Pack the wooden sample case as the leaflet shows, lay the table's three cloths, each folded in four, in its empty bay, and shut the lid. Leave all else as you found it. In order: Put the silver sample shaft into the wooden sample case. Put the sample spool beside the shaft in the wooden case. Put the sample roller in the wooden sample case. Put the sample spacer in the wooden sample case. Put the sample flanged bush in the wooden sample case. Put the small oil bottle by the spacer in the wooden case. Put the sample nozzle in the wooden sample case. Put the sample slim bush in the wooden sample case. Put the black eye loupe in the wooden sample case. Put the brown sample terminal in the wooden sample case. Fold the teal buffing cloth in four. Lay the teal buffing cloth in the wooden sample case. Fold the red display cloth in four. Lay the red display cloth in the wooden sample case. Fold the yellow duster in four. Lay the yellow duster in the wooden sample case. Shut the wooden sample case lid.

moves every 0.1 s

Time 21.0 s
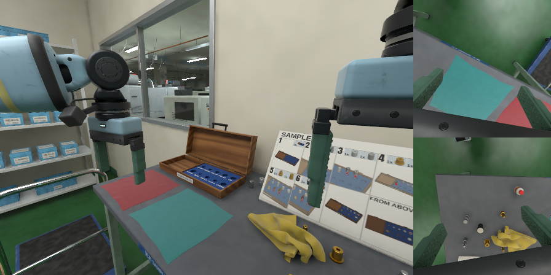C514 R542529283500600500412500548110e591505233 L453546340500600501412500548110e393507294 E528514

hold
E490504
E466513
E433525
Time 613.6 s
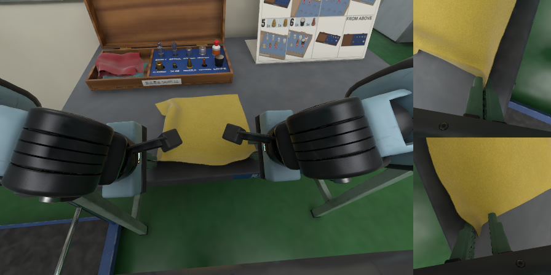C553 R528586304490586550495450586020e609532288 L470587297508589545505545411002e390526277 E496553

R505499501497500499500
R509498502496501498500
R511496502494501498500
R512492504493501498500
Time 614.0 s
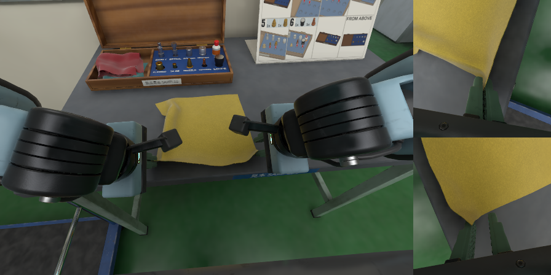C553 R532585304493590543495457590020e612531286 L470587297508589545505545411002e390526277 E496553

R510486506492501499500
R506480507492500500500
R502476509493499501500
R497477511494499501500
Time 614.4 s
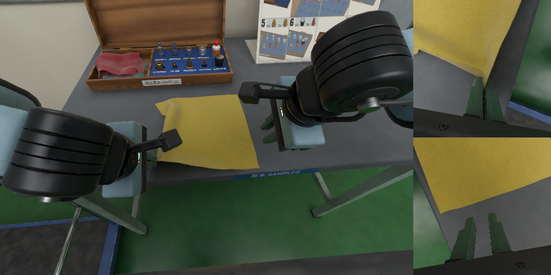C553 R534576308492594533495466594020e615527283 L470587297508589545505545411002e390526277 E496553

R493480513495499501497e492489503
R487487516496500502500e489491506
R482492518498500502500
R479495519499499502500
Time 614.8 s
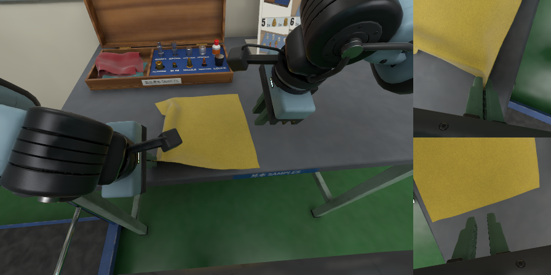C553 R528570315490595528495471596017e610524286 L470586297508589545505545411002e390525277 E496553

R477496520499499502500
R477497520498500502500
R477497520498500502496
R477497521499499502500
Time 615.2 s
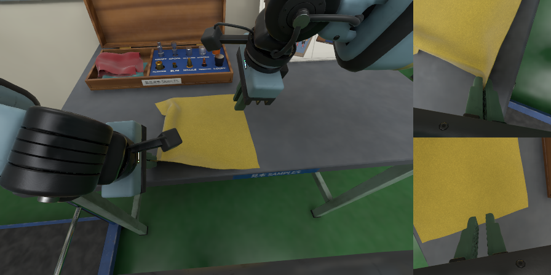C553 R518569324487596525495474596013e600524291 L470586297508589545505545411002e390525277 E496553

R477498520499499502500
R477497520499500502500
R477497520498500502497
R476497520
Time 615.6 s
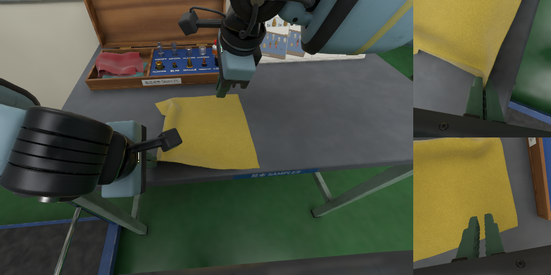C553 R508568333484596523495476597010e590524295 L470586297508589545505545411002e390525277 E496553

R476498520499499502500
R476499518499499502500
R476501515499499502500
R474504511499500502500
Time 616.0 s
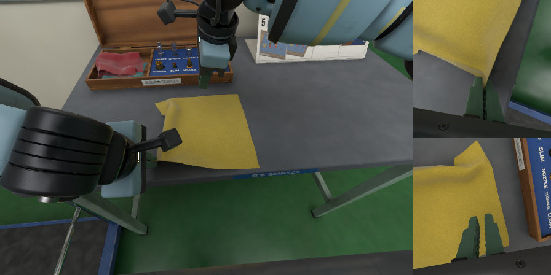C553 R498567340481596521494478597010e579525299 L470586297508589545505545411002e390525277 E496553

R472507509499500502500
R471509507499500502500e473502503
R471510505499499502500
R471510504
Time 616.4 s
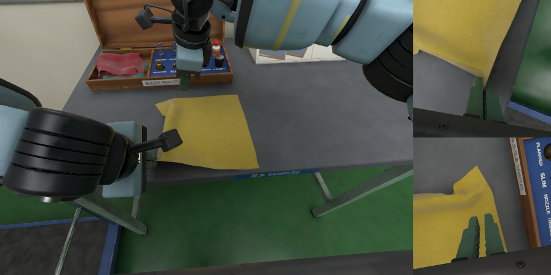C553 R485572343479596518494480598010e567527300 L470587297508589545505545411002e390526277 E496553

R472512503499500502500
R472510504
R473509504500500502500
R477509503500499502500
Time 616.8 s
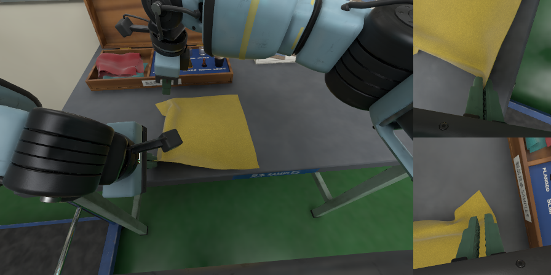C553 R473576345476596517494481598010e555530300 L470587297508589545505545411002e391526277 E496553

R481507503
R486505502500500501500
R491503501
R496502501
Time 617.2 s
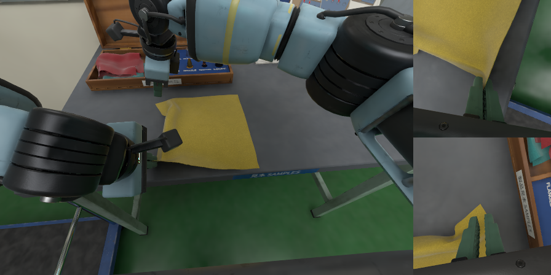C553 R468578346475595517494481598010e549532300 L470587297508589545505545411002e391526277 E496553

hold
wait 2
R500501500
R499503501
R498506502499500500500
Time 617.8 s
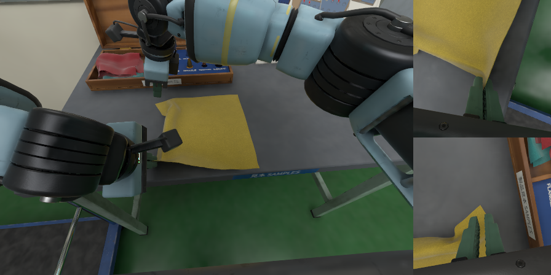C553 R468579346475595517494481598010e548533300 L470587297508589545505545411002e390526277 E496553

R497508502
R497510502
R496512503
R496513503
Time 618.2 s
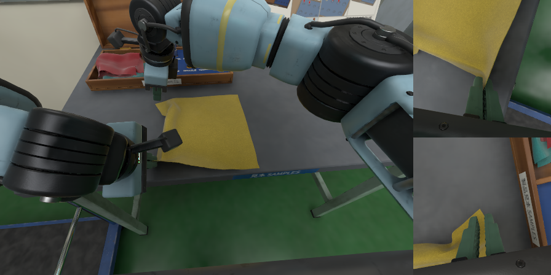C553 R467583347475595517494482598010e546535299 L470587297508589545505545411002e390526277 E496553

R496513502
R497512502
R498509501
R499507500
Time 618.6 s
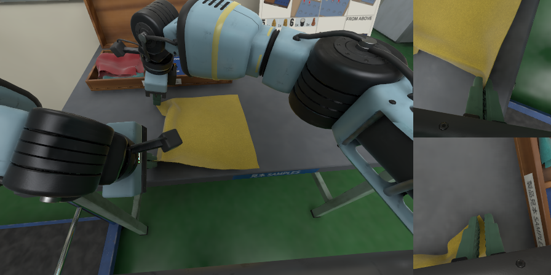C553 R465588348475595516494482598010e544538299 L470587297508589545505545411002e390526277 E496553

R500505500
hold
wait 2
R500504501
R499504503 L500500501
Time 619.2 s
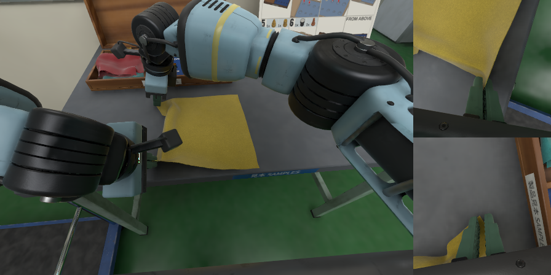C553 R465588348475595517494481598010e544538299 L470587298508589545505545411002e390526277 E496553

R499504505 L499500502
R499504506
R500505507 L499500502
R500505508 L499500502
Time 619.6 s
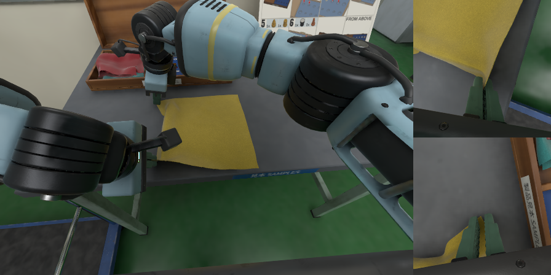C553 R465588351475595516494482598010e542539299 L470587298508589545505545411002e390526277 E496553

R499505508 L499501502
R499506508 L498501502
R499506509 L498500503
R499507509
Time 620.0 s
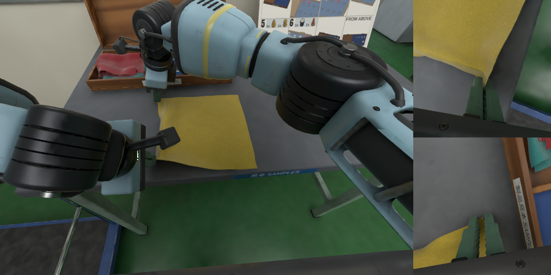C553 R464588354475595516494482598010e539539298 L469587299508589545505545411002e389526277 E496553

R499507508 L499501502
R500507507 L499501502
R500507507501500500500
R500508506 L500500501
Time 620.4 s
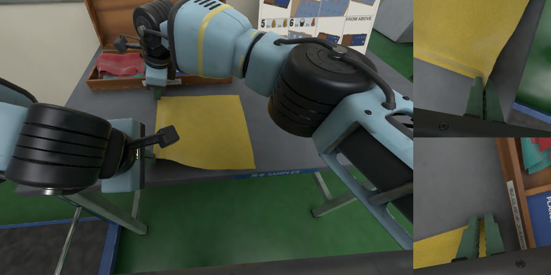C553 R464588356474595516494482598010e536539297 L469587299508589545505545411002e389526276 E496553

R500508505
L500501500500500500500
L499501500
hold
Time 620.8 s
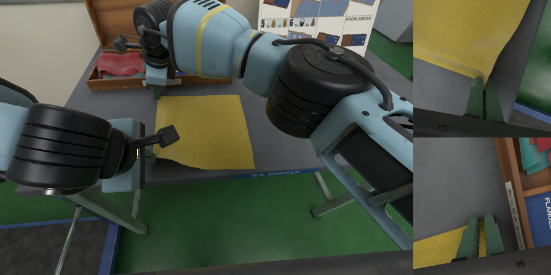C553 R464588356474595516494482598010e535539297 L469587300507588546506546411002e389526276 E496553

L500500500
L501500500500500500518
hold
L500501500
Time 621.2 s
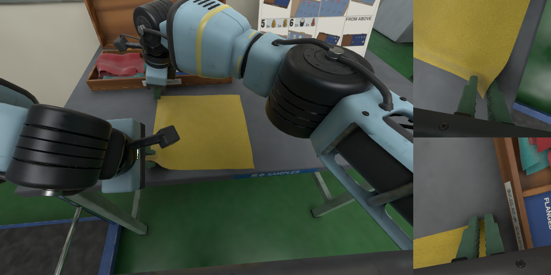C553 R464588357474595517494481598010e535539297 L469587300507588546506546411020e389526277 E496553

hold
hold
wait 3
L499501502
hold
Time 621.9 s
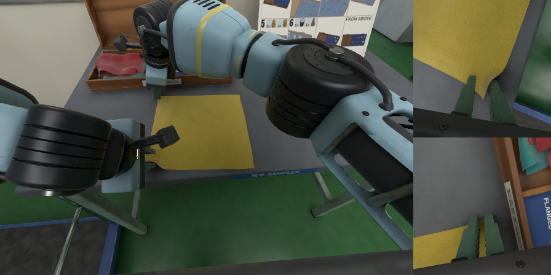C553 R464588357474595517494481598010e535539297 L469587300507588546506546411020e389526277 E496553

hold
R501508503
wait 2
R501505502 L498500501499500500500
R501501502 L496499501498500501500
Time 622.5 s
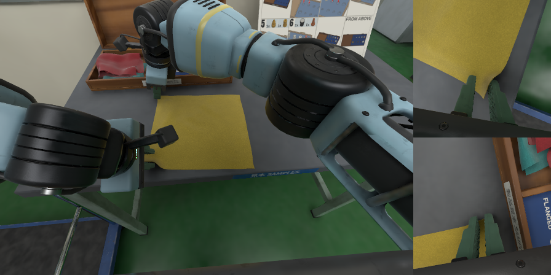C553 R464588357474595517494481598010e535539296 L468587300507589545506545411020e389526276 E496553

R502495501 L494498501498500501500
R503489500500500500504 L492498501498500501500
R506483498500500499500 L490496501497500501500
R509483497 L489494501496500502500
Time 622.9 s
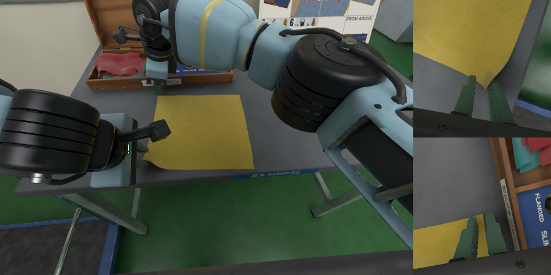C553 R465584356475595517494481598014e537537297 L465586300506590542505542409020e386526274 E496553

R516486496500501499500 L492491502495499501500
R522490495499501499504 L495488503495499500503e496491494
R525493495498500498500 L498487504495500500500e498491496
R525494495497500498503 L498486504495500500504e500491497
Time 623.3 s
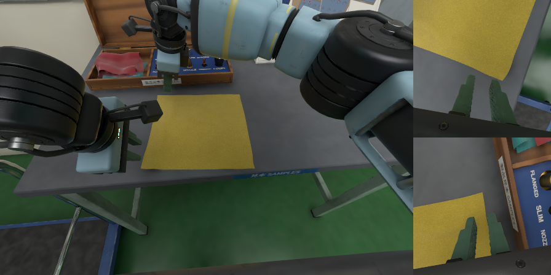C553 R474579354477596516494482598018e547533299 L463581301505593536505535407023e384522271 E496553

R525493494498500498500 L498487505495500500500
R526495494498500498503 L499488506495500500500
R526495494498500498500 L499490507495500500500
R526494494498500498504 L499491508495500500504
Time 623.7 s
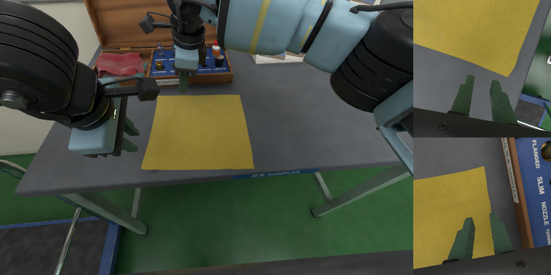C553 R486577351480597513494486599028e558532301 L462575304505596528505527404029e385520271 E496553

R525494494498500498500 L499493509495500499500
R526494494498501497503 L500494511495500499503
R526495494498501497500 L499497513495500500500
R525495494497500498503 L499498514496500500503
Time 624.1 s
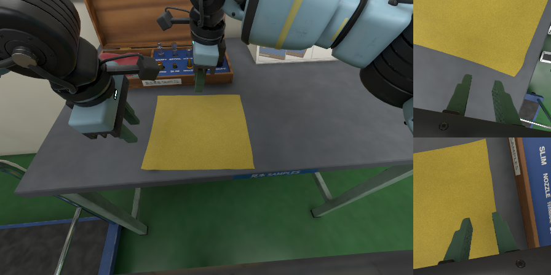C553 R497574348484598510495488599034e568530301 L462573309506598520505520402035e386520272 E496553

R525496493497500498500 L499499514496500500500
R525497491498500498503 L500499514495500500503
R525498490498500498500 L500499514495500500500
R526498490498500498503 L501499513495500499500
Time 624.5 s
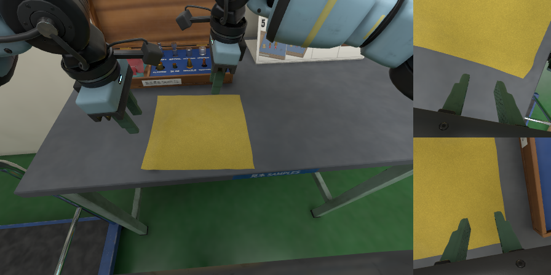C553 R508573344486599507494492599040e578529300 L462572315506599513505513401038e389521274 E496553

R525498490498500498500 L502500513496500499500
R525497490498500498503e522494494 L503502512496500500505
R525497490498500498500 L505503511496500500500
R524498490498500498503 L506504510497500500503
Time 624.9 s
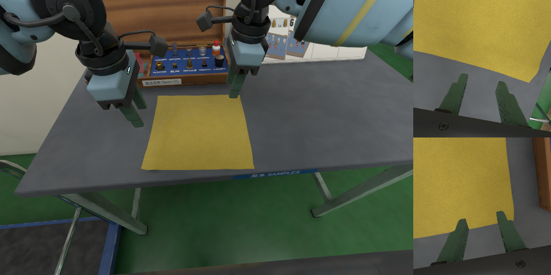C553 R519572340489599505494494600046e588528297 L464573320507600507505506400046e393522278 E496553

R521502489498500497500 L508505510497500501500
R517505488498500497500 L509507509497500501500
R511510486498500498500 L510507508497500501500
R506514485498501498504 L509507507498500500504e514500508
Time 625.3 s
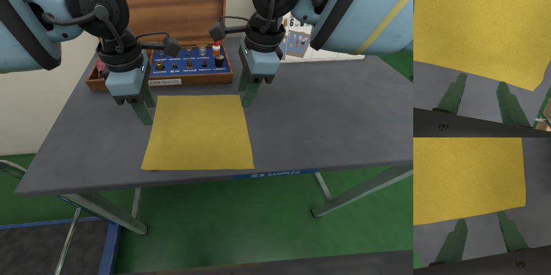C553 R525575334492600502494497600050e594529295 L468576323505600502505502400050e398524281 E496553

R502514486498500498500 L509506506498500500500
R501512489498500498500 L507505505498500500500
R500509492 L505503503
R500507494499500499500 L503502502
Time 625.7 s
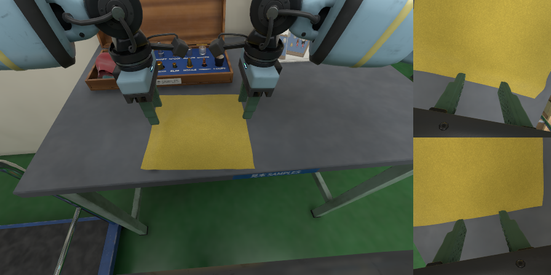C553 R525579329495600500494499600050e596531294 L470577325506600500505500400050e402523283 E496553

L502501501500500500500
hold
hold
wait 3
L500500499
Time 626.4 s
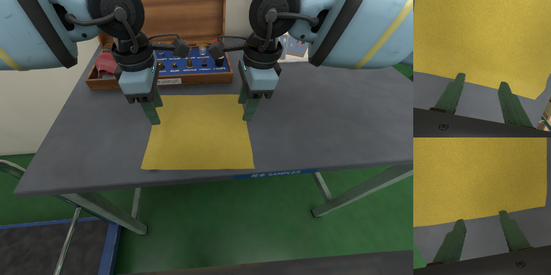C553 R525580329495600500494500600050e596531295 L471578325506600500505500400050e403524284 E496553

hold
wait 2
R499501499 L499501501
R499503498500501500500 L499503501
R498506497 L499507501
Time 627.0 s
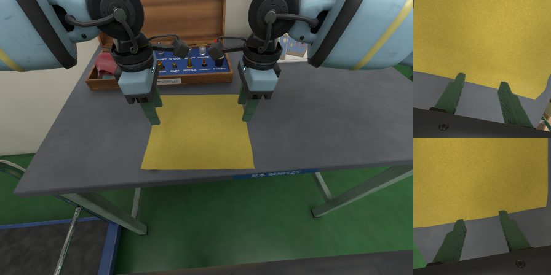C553 R525580328495600500495500600050e596531295 L470578325506600500505500400050e403524284 E496553

R498507497500502500500 L498509501500501500500
R497509495 L498512502500502500500
R497511494500502501500 L497514503500502500500
R497512495500502501500 L498515503500502500500
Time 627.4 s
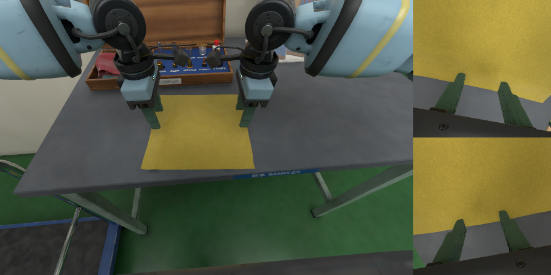C553 R524583327495600500497500600050e596533295 L470582326505600500503500400050e402527284 E496553

R498512497500502500500 L498514502
R498511498 L499512501
R499510499 L499510500
R500507500 L500508500
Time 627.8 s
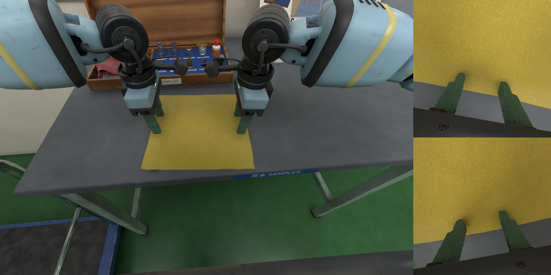C553 R523589325495600500499500600050e596535295 L469588327505600500502500400050e402529285 E496553

R501505500 L500505500
L500503500
hold
hold
R500503500500500500490 L500503500499500500490
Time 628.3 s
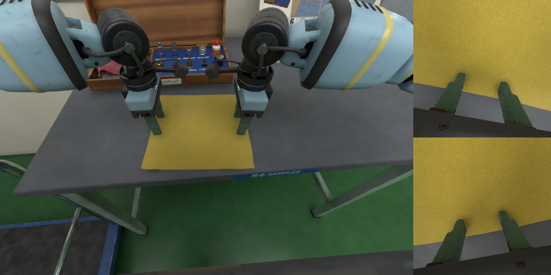C553 R523589326495600500499500600050e596536295 L469589327505600500502500400049e402530285 E496553

R500503500500500500490 L500503500499500500490
R500503500500500500490 L500503500499500500490
R500503501500500500490 L500503500499500500490
R500503501500500500490 L500503499499500500490
